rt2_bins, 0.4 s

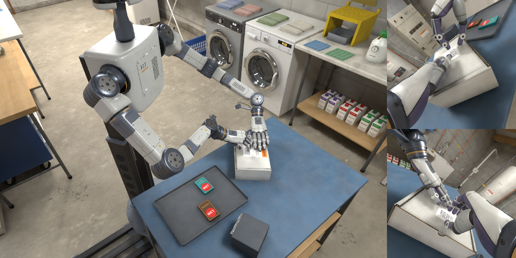R 516 108 908, 38 13 -92, 86 31 40, 24, tips 15 27 124, 21 66 125, 4 66 125, -13 66 122, -27 69 109. L 551 216 843, 5 -21 -98, -34 91 -22, 31, tips 56 -104 74, 27 -145 95, 5 -155 100, -18 -146 96, -40 -123 85. Base. Camera 651 -788 1860, -30 67 -68, 93 36 -5

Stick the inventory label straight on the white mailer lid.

0 101 115 132 146 76 120 191 128 128 128 128 128 128 128 128 128 128 128 128 128 128 128 128 128 128 128 128 128 214 128 128 128 128 128 128 128 129 128 128 128 128 128 128 128 128 128 128
